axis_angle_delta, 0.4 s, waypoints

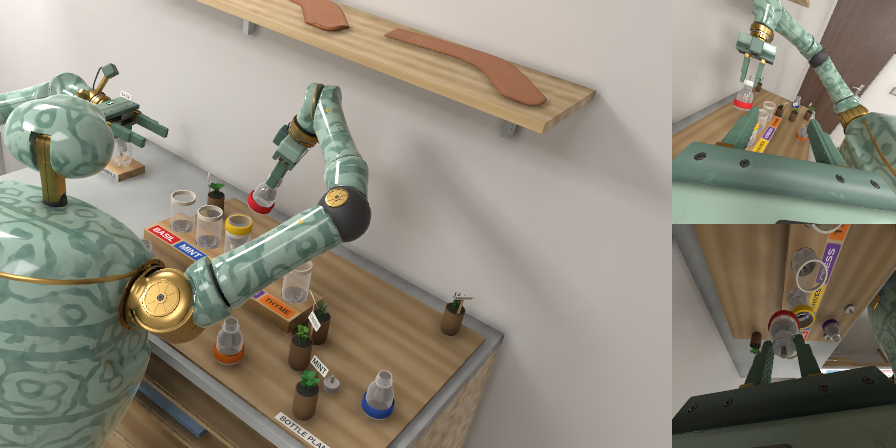R 543 -201 257, 1 39 -92, -100 -7 -4, 30. L 435 37 319, 0 -99 -16, -100 -1 9, 68. Base. Camera -591 -710 929, 81 26 -52, 38 -91 15

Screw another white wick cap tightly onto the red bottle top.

right position: -3.7 3.8 2.4; rotation: 0.42 -0.52 0.75 50.8; gripper: 2.5
left position: -0.3 -1.8 1.5; rotation: -1.00 0.01 0.01 8.8
base: 0.0 0.0 0.0
